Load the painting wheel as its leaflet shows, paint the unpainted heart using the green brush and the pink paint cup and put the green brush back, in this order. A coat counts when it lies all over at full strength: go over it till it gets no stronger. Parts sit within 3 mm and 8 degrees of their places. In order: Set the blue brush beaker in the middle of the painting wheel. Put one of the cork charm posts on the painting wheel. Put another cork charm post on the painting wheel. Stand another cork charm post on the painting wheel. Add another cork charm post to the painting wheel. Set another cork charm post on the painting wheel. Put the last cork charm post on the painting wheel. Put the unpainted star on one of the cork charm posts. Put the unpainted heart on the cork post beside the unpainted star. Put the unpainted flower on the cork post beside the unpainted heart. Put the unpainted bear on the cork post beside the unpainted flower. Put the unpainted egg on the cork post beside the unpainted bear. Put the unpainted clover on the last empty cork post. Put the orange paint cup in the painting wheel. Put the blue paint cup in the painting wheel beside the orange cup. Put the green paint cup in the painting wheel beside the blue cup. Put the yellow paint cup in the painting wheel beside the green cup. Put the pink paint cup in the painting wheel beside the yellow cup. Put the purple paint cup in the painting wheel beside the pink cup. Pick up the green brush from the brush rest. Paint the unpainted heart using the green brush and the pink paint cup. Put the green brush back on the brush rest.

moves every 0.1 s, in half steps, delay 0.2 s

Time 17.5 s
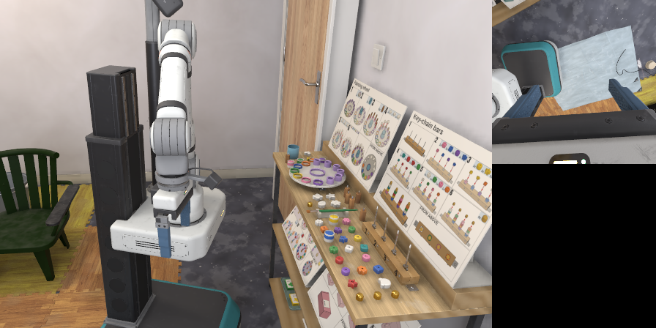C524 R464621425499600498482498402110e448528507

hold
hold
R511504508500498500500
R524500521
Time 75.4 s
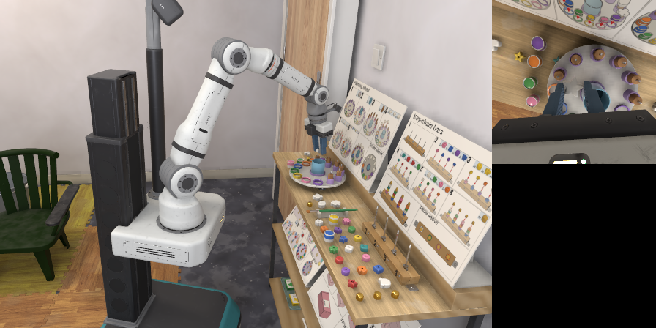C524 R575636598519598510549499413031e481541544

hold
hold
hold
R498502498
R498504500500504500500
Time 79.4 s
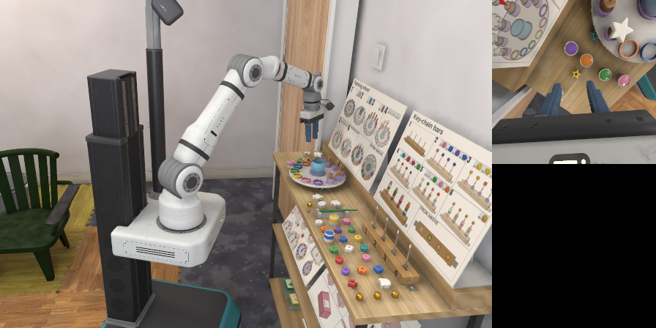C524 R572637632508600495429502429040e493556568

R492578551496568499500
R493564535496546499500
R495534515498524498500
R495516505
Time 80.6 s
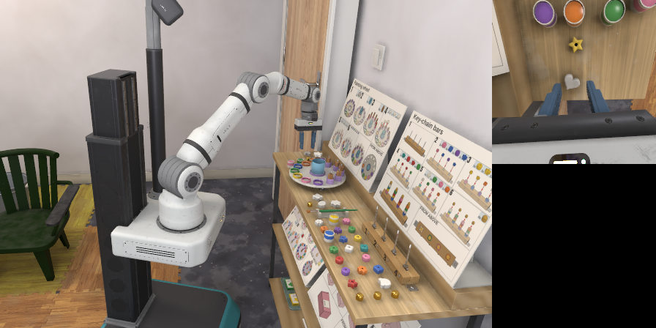C524 R571653647502599489402500480040e500572583

R496534499
R496520497
hold
R495506497
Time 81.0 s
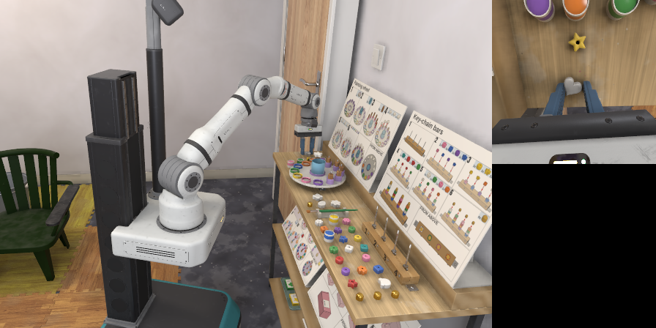C524 R571660647502599489402500480027e501575584

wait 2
R495490495500498500500
R496468491500492500500
R501430476502474500500
R506402458504452503500
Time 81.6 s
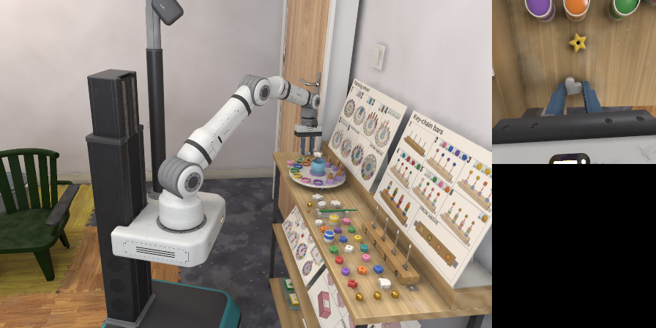C524 R571659647502599489402500479026e501575584

R512398441505432505500
R514412433503420505500
R516446430504414503500
R516476430504412501500
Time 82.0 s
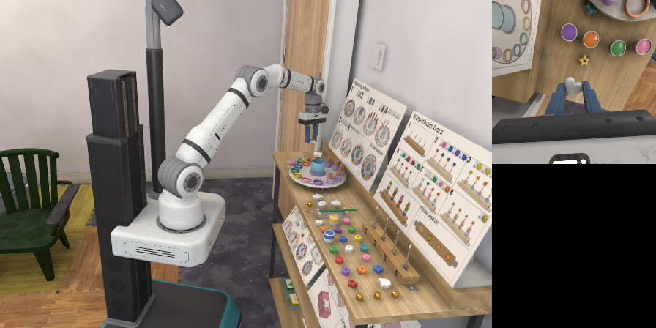C524 R574641638503600493416499445026e499566576

R518496430504412501500
R518498432504414501500
R516500432502414498500
R516500430502414498500
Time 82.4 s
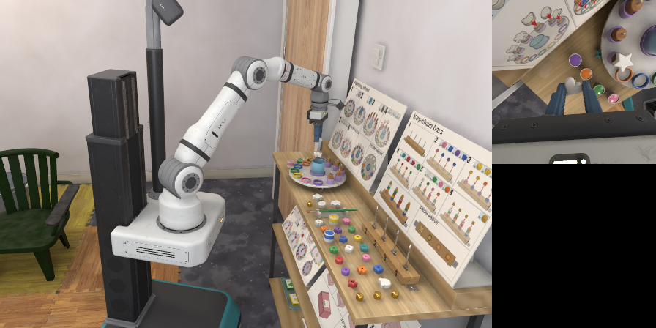C524 R578635624505600498464500407026e496557566

R516500430501412496500
R518500430501412494500
R516500432501414494500
R515500436501420494500
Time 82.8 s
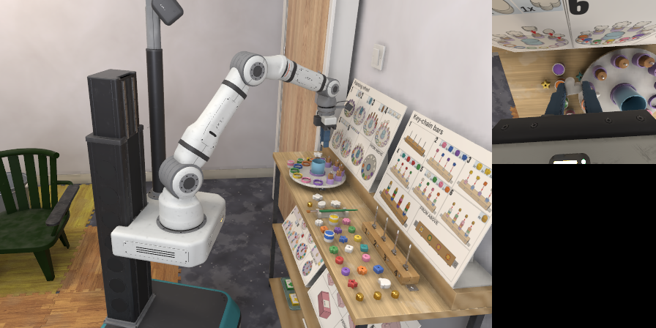C524 R582636610507600503524501403026e495552557

R510512451501440496500
R504520468501462496500
R501518486500480498500
hold
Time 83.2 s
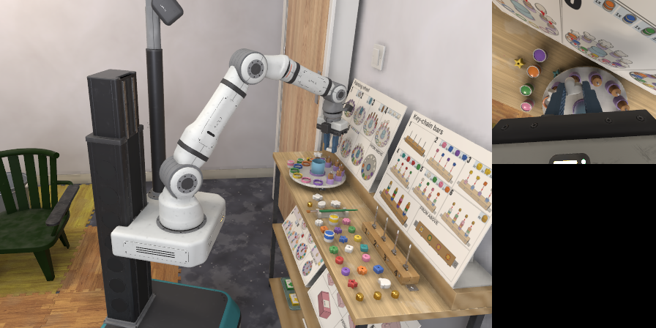C524 R586637599507599507567500426026e494549550

R496500499
hold
hold
hold
R496502499500498500500
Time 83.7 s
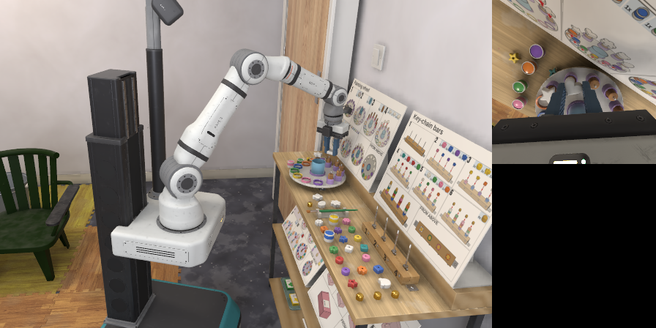C524 R586639598508599507571500430026e495549550

R494506499500492500500
R494510501500488498500
R494510499500490498500
R496508499
R496510497
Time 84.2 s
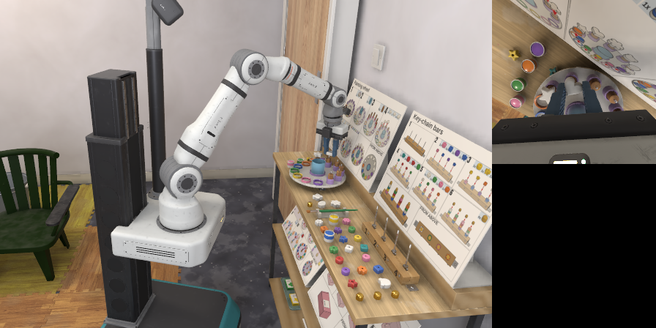C524 R585640598508599508575499434026e495549550

R496512497
R496510497
R496508499
R496506499
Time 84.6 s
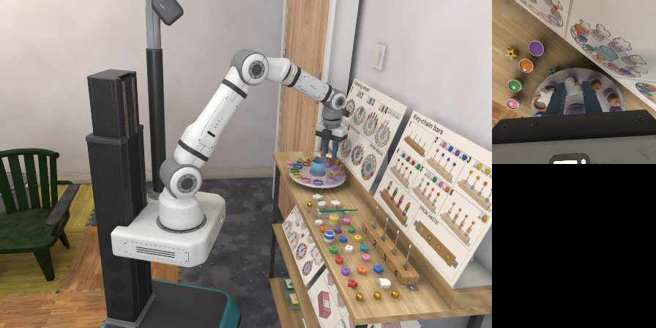C524 R585642598508599508576499435026e495550550

hold
hold
hold
R498500498500500500510
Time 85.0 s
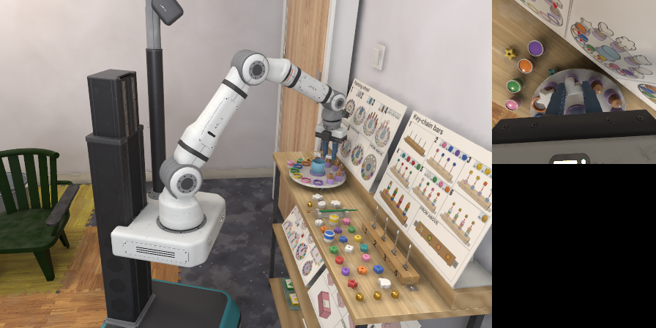C524 R585643598508599508576499435026e496550550

R498500498500500500509
hold
R496500499
R496494499
R496478497
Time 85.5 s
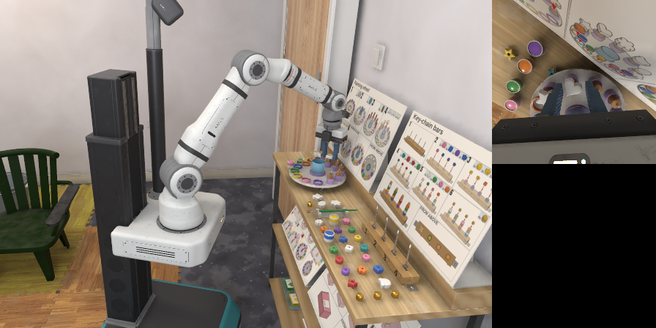C524 R585643598508599508576499435036e496550550

R497466487500506500511
R494468462498520498500
R492480431497540495500
R489492396498558491500
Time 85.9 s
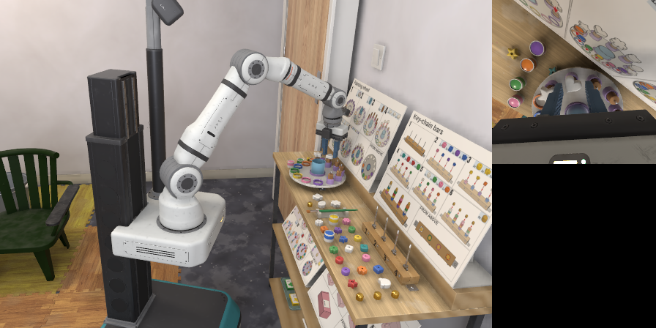C524 R585640598508599507575499434037e495549549

R487498373498570489500
R485500364498576487500
R487502365501576486500
R487510365503576484500
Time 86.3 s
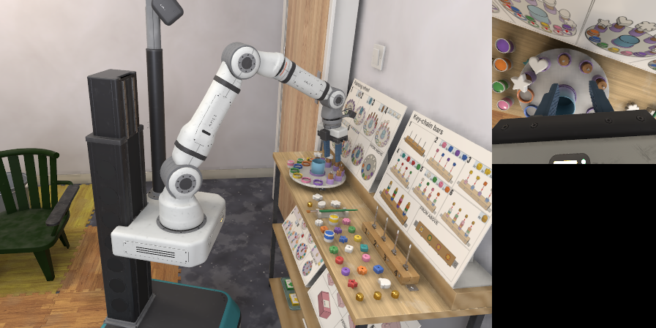C524 R584637579515599502546495411047e487543541

R486526367503572484500
R488554379503566484500
R488570398503556486500
R491564427502540488500
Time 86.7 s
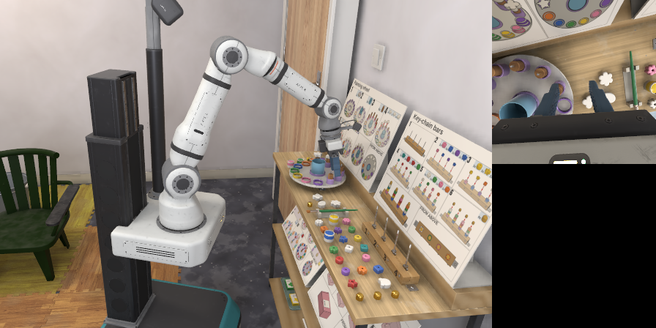C524 R582639552524597494493495400047e479539532

R493542454502524492500
R496520479
hold
R498500500
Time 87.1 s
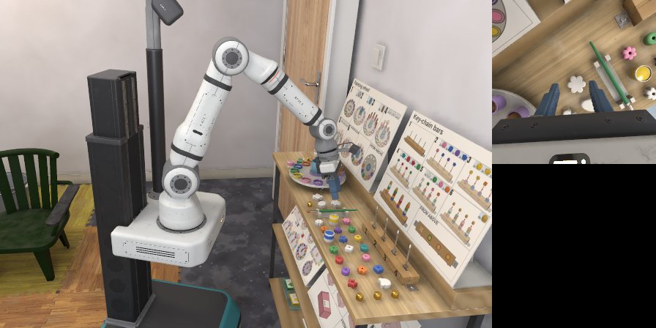C524 R580651536529595488463500407047e481539529

hold
hold
R496512499
R496524499
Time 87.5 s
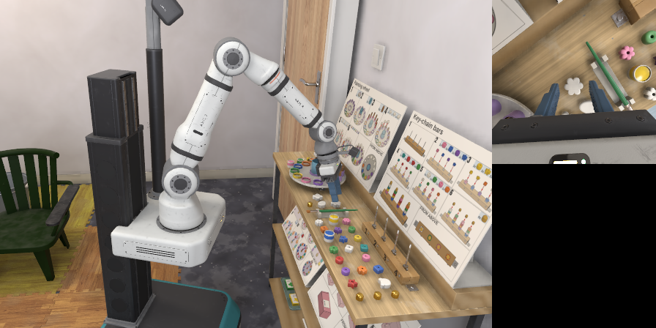C524 R580652535529595488463499407047e482539529

R496536499
R496536497502500500481
R496528497
R496514497
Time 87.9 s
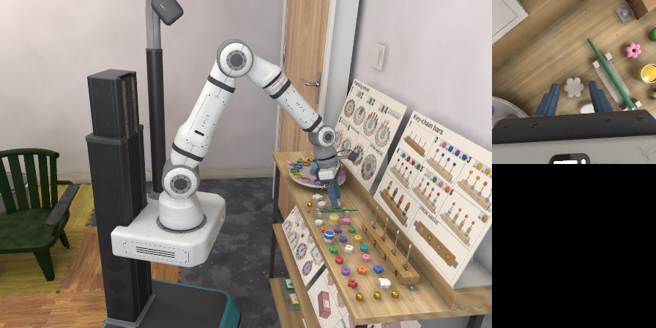C524 R580657535529595488463499407047e484540529

R498506498500500498500
hold
hold
hold
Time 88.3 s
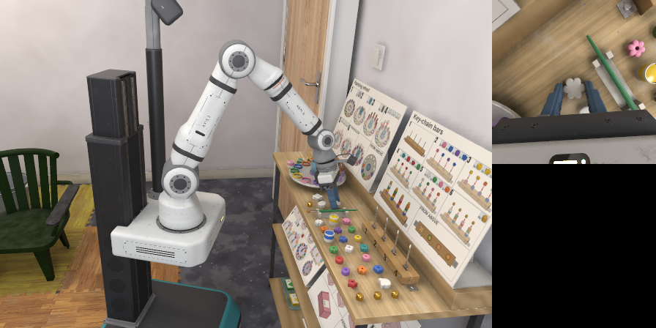C524 R580659535529595488462500407035e486541530

hold
R500490502
R500470510
R506440532
R510420553500500500500
R514416570
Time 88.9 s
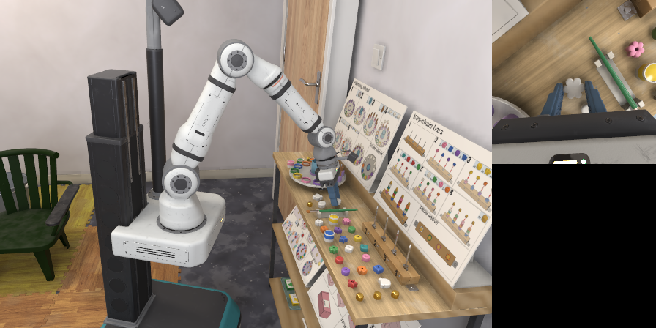C524 R580656537529595488462500407034e484541530

R515420579
R516438589
R519460598
R521482606
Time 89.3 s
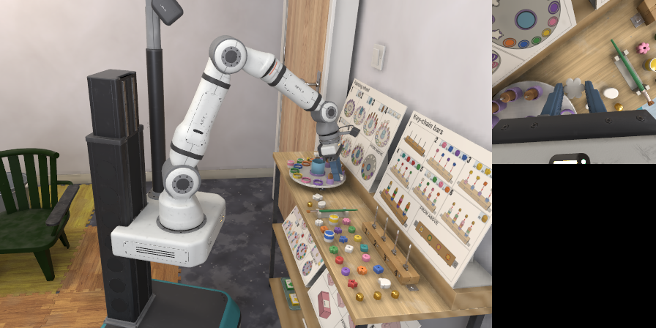C524 R583639552529595488462500407034e479539533

R522494611
R522500611
R521502604
R516512581
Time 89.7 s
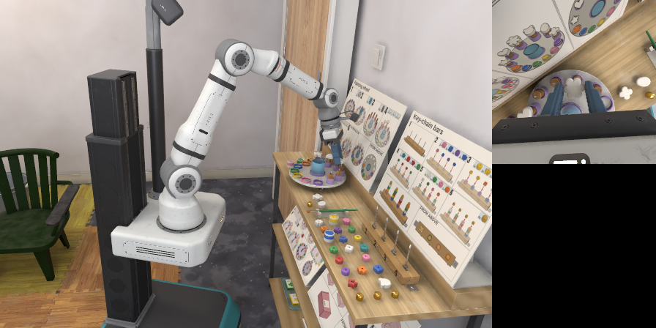C524 R588635574529595488462500408034e484542541

R508520553
R503516523
R498506508
hold
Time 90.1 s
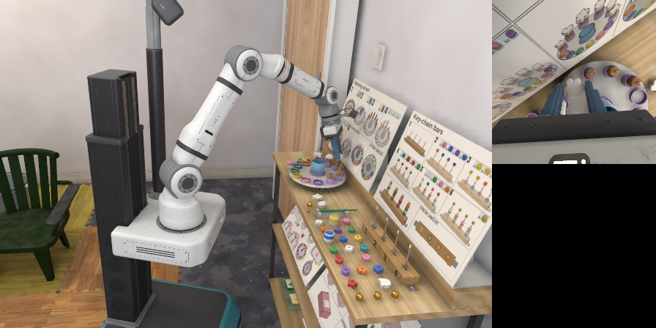C524 R592638589529595488462500407034e491547549

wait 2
R496504497500502500500
R496508499
R498510502
R498510500
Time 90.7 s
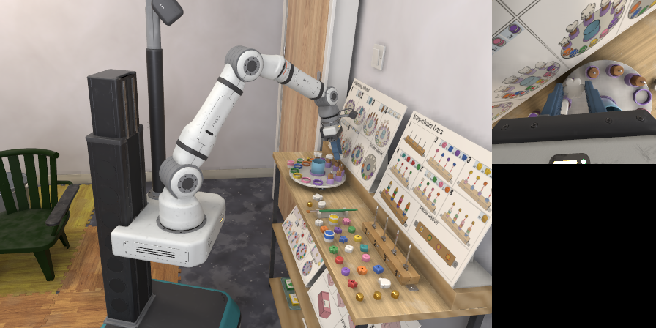C524 R592638590529595488462500408034e491547550

R496510499
R496510497
R496508499
R498508498
